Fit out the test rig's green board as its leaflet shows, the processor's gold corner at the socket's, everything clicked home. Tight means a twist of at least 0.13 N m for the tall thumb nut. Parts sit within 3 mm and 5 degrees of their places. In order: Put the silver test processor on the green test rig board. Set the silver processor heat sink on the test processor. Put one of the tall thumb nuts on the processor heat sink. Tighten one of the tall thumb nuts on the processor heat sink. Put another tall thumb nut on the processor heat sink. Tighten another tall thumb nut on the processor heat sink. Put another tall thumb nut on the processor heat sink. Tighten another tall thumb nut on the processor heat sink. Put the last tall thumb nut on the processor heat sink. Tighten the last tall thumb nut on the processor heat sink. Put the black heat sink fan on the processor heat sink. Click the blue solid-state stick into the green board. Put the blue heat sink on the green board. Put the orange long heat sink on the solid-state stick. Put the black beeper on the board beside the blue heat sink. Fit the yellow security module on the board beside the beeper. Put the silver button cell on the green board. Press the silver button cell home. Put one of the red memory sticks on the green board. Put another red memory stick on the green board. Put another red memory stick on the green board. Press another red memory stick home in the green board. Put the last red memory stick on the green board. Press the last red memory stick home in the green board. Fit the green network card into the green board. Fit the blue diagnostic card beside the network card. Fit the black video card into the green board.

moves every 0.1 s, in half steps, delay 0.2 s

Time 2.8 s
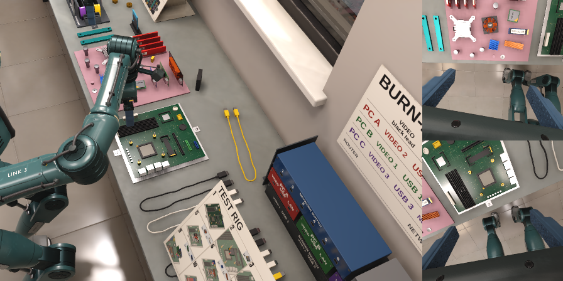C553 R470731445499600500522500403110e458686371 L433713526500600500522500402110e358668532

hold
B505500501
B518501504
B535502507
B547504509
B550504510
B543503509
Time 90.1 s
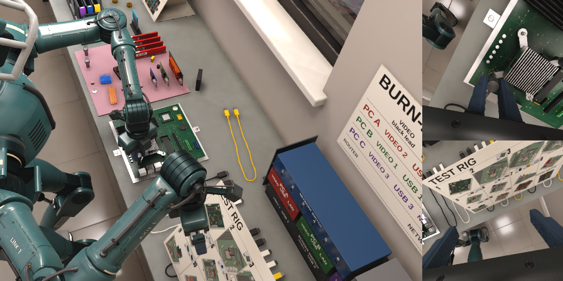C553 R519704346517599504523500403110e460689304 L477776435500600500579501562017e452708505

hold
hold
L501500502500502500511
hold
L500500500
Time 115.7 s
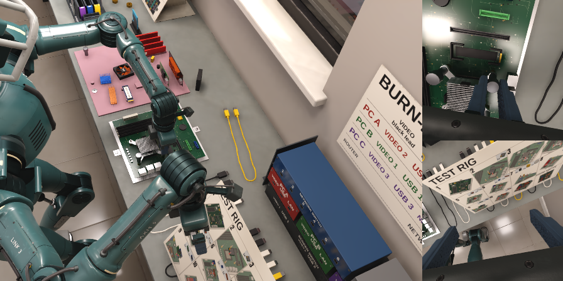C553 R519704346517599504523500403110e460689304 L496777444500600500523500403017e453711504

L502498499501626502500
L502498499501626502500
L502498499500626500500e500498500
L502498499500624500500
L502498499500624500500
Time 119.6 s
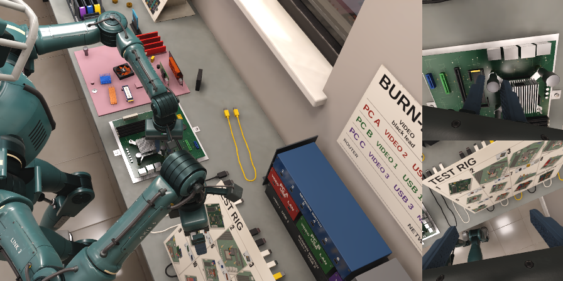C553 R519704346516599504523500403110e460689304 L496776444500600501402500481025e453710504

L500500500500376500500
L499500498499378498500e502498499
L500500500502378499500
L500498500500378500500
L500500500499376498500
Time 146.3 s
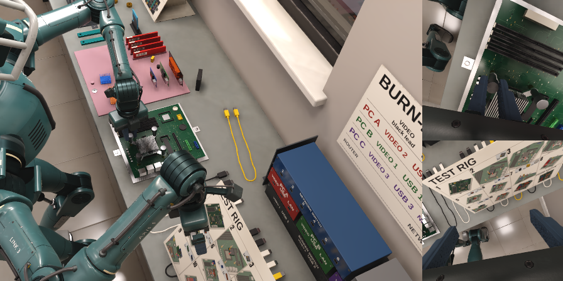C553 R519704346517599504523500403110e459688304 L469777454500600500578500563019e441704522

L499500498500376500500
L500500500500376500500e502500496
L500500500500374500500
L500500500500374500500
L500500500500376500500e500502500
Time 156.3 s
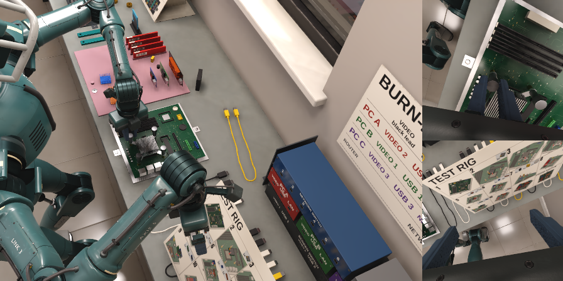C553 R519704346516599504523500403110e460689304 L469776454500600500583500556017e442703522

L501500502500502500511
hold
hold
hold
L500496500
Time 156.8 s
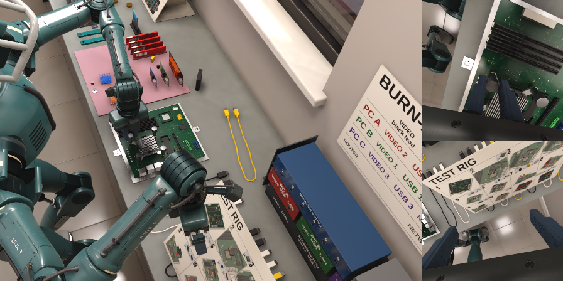C553 R519704346517599504523500403110e460689304 L469776454500600500585500553025e441703522

L499482506
L497468515500494500500
L492462539500476500500
L488466565500458500540
L481478593500446500540e426486565
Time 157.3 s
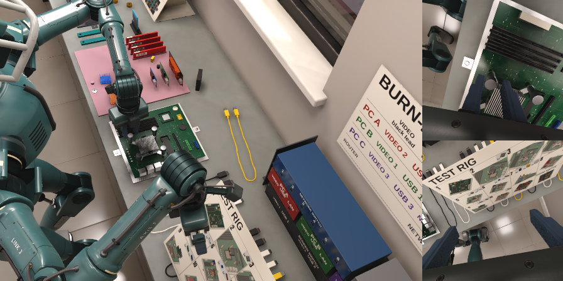C553 R519704346516599504523500403110e460689304 L469773456500600500584500554026e440702523

L479490613500438500540e407492572
L476500622500436500535e398500567
L476506622501436502500
L475510621501438502500
L475516621501438502500
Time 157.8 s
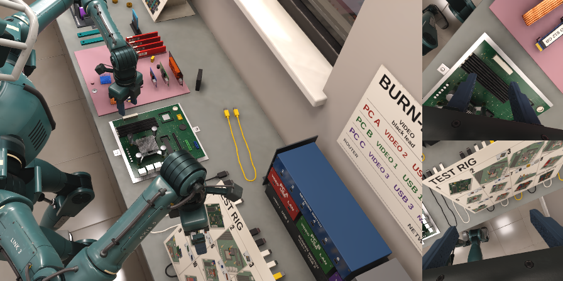C553 R519704346517599504523500403110e460689304 L464768480501600499549500587054e420699540

L477520620500436500500
L478522621500436500500
L478524621503438500500
L478526618503438500500
L480528604500440500500
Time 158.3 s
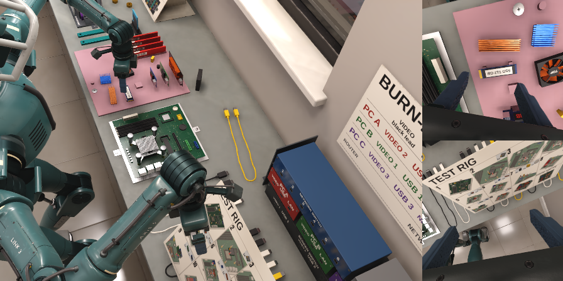C553 R519704346516599504523500403110e460689304 L458772511500600499494501600071e393705549

L483528589500444500500
L488528563503462500500
L492524539503482500500
L496514518
hold
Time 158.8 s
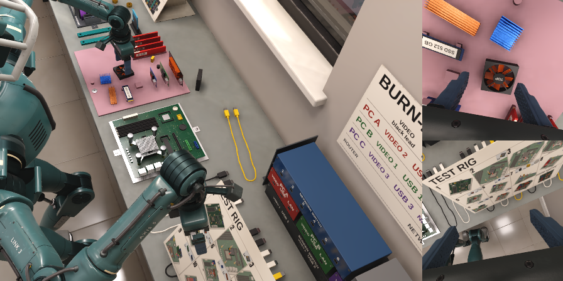C553 R519704346517599504523500403110e460689304 L453779537500600499447501585071e381708550

hold
L502500499
L502502499
L502516499e504496502
L500528500e507498502
L500534500e508502501
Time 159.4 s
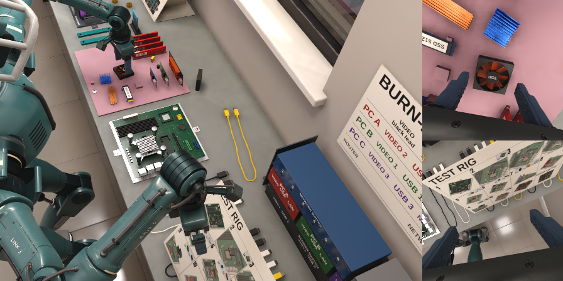C553 R519704346517599504523500403110e460689304 L453781539500600500445500584071e380708550

L500530500e506504501
L500518500e503502500
Le498500501
hold
L500498500500500500460
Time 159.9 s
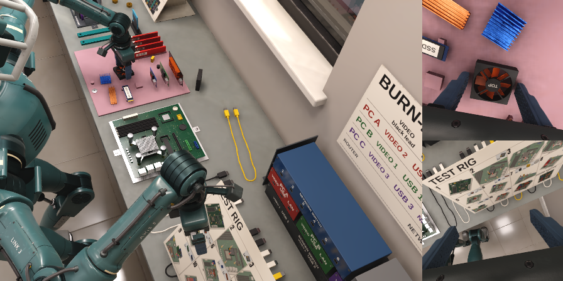C553 R519704346516599504523500403110e460689304 L453788539500600500445500584071e382709550

L500498500500500500460
L500500500500500500460
L500500500500500500460
L500500500500500500490
L500500500500500500490
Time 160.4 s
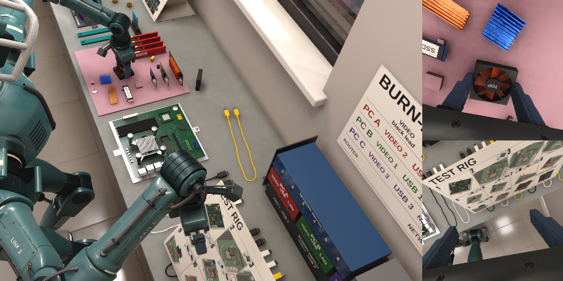C553 R519704346517599504523500403110e460689304 L453788539500600500445500584058e382709550

L500500500500500500490
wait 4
L503482490
L509462475
L520450444500502500500
L530448415500506500500
L536452393500506500500e563476494
L540456382500506500500
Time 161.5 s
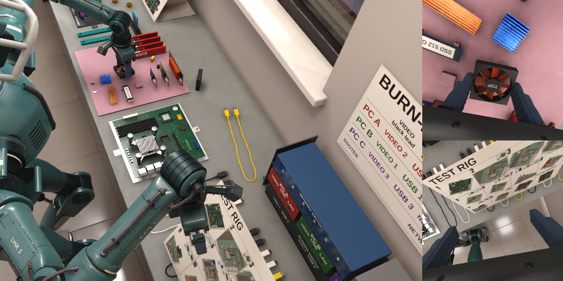C553 R519704346517599504523500403110e460689304 L454782533501600500446500584058e383708550

L541462377498506501500
L541468374497506500500
L541474374499506498500
L543478373500506500500e610478452
L543482373498506501500e612476438
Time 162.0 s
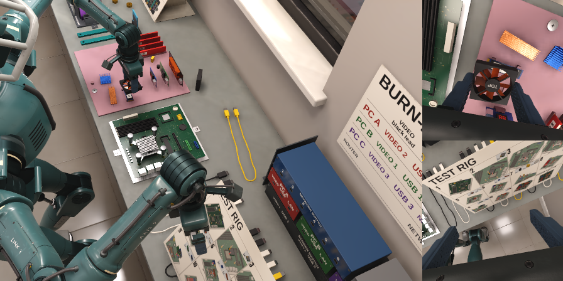C553 R519704346516599504523500403110e460689304 L465771503500600500451500587058e405702546

L543484373499506498500
L543490373499506498500
L541498374500506500500
L537512388500506500500e582504413
L532522407e562510426
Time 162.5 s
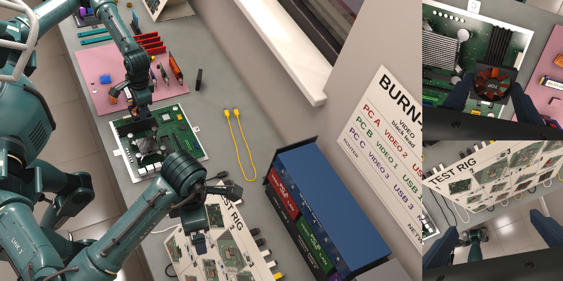C553 R519704346517599504523500403110e460689304 L475766470500600500455500590058e433698530

L522530440499504498500e539514449
L511532469
L504522489
L500508497
hold
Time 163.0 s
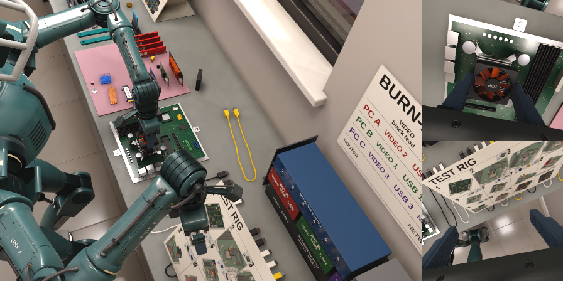C553 R519704346517599504523500403110e460689304 L482772449500600500459500591058e447701513

hold
L501504502
L500510500
L498514501
L498512501
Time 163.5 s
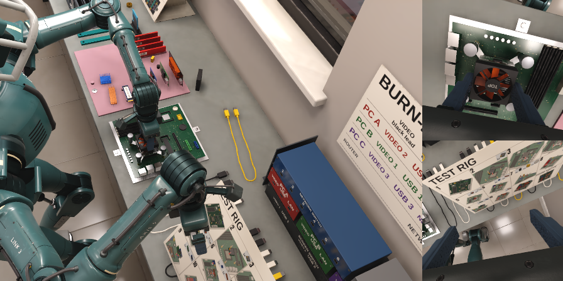C553 R519704346516599504523500403110e460689304 L482773449500600500459500591058e448702513

L500506500
hold
hold
L498510501498500501500
L497520502
L495530504500500503500
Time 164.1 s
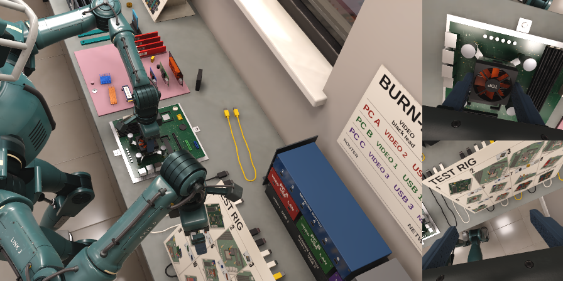C553 R519704346517599504523500403110e460689304 L482775449500600500459500591058e448703513

L495538504
L495540504501500504500
hold
hold
L497528502
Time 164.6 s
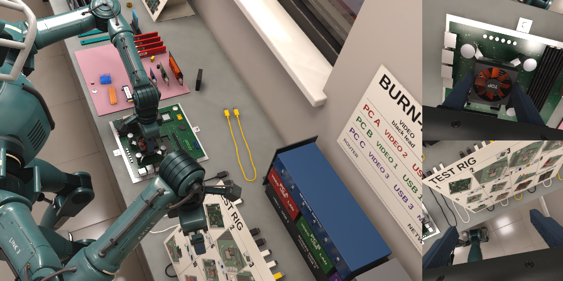C553 R518703346517598504523500403110e460689304 L482776449500600500459500591058e448704513

L498516501501500502500
L500506500500500500500
L502496499
hold
L502494499
hold
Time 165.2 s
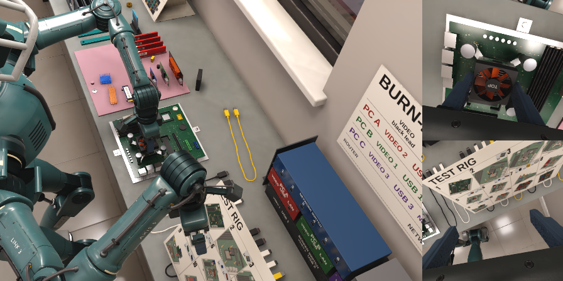C553 R519704346516599504523500403110e460689304 L482776449500600500459500591058e448704513

hold
L500500500
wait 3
L500500500500500500510
L500500500500500500508
hold
hold
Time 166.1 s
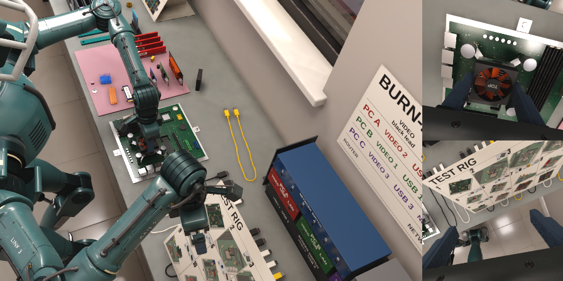C553 R519704346517599504523500403110e460689304 L482776449500600500459500591063e448704513

L500494503500498500500
L497476510500494500500
L492466526500480500500
L480470556500456500500
L468482586500434500469
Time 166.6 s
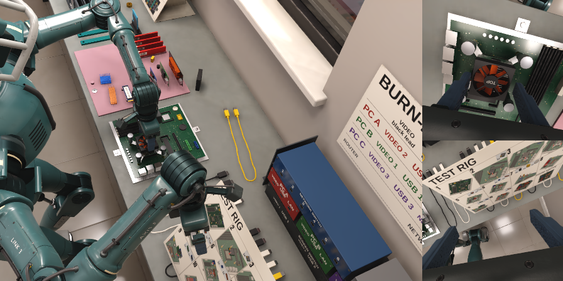C553 R519704346516599504523500403110e460689304 L482772450500600500456500590066e447703514

L460496608500422500500e424488582
L455508618500418500500
L455516621500416500500
L455520624498416501500
L455526621500418503500
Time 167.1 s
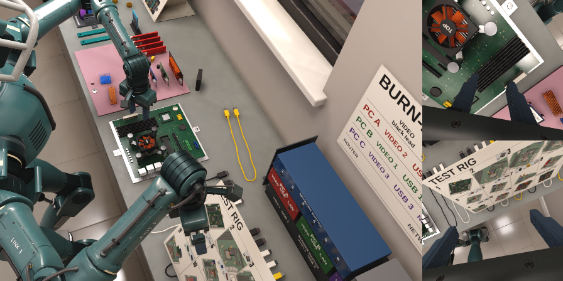C553 R519704346516599504523501403110e460689304 L473770475501600500411501546039e431700532

L456530616501418502500e397514547
L461532606503420500500e412512533
L469530587500432500500
L478530560500458500500
L486528534501480502500
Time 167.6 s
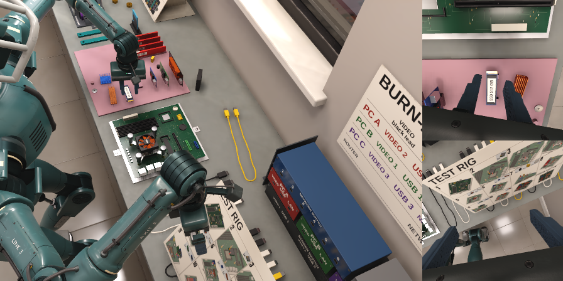C553 R519703346516599504523500403110e460690304 L462777505501600500403501475035e404704546

hold
L500502503
hold
hold
L500514500
L500526500
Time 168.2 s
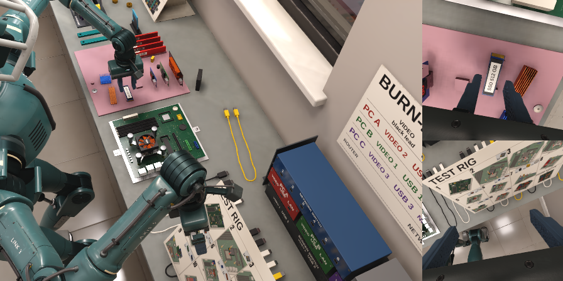C553 R519704346516599504523500403110e460689304 L460782511500600500408500461035e397706548

L500532500
L500526500
L500514500
hold
L500500500
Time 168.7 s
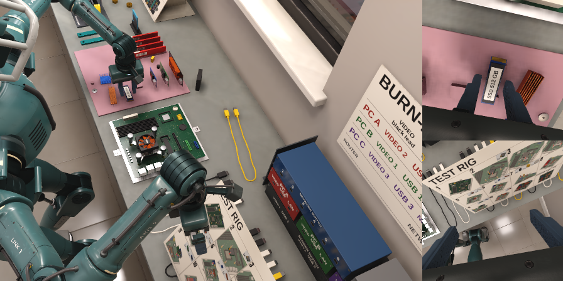C553 R519704346517599504523500403110e460689304 L460788511500600500408500461035e399708548

L500500500500500500465
hold
hold
hold
hold
hold
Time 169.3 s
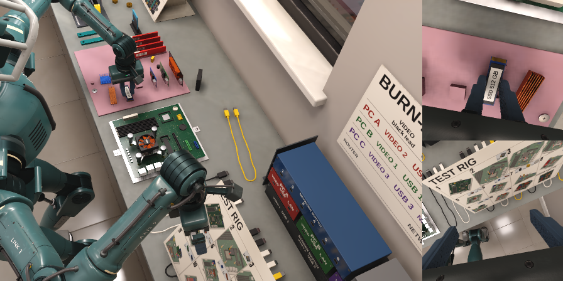C553 R519704346517599504523500403110e460689304 L460788511500600500408500461021e399708548

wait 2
L507480492
L515458481
L535444450e546476487
L554442423e577472475
L569448403500498500500e602470459
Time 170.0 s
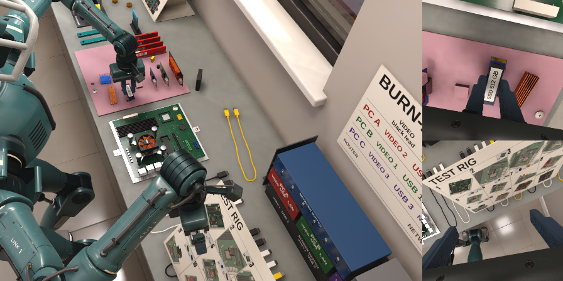C553 R519704346517599504523500403110e460689304 L462782509500600500408500461020e400707548

L575458394
L578466389
L580472387499498498500
L580484387
L578494389e593500408
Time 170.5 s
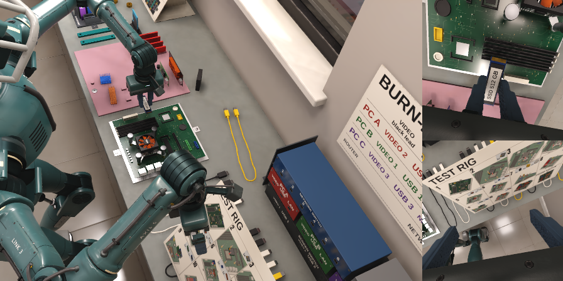C553 R519704346516599504523500403110e460690304 L480770482500600500408500460020e425701536

L571508399500498500500e578506409
L559524416e562514416
L538546445e539528442
L522558473e519534470
L508560491e509532485
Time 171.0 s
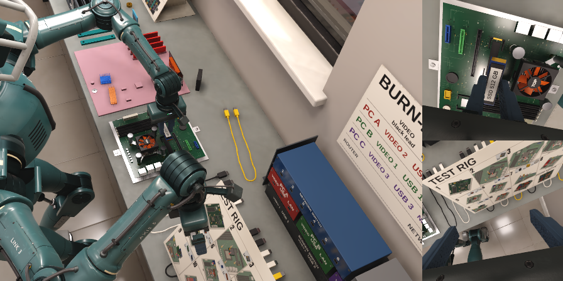C553 R519704346517599504523500403110e460689304 L498772456499600500409499459020e448702513

L502552499e504524495
L498532501
L500510503
hold
hold
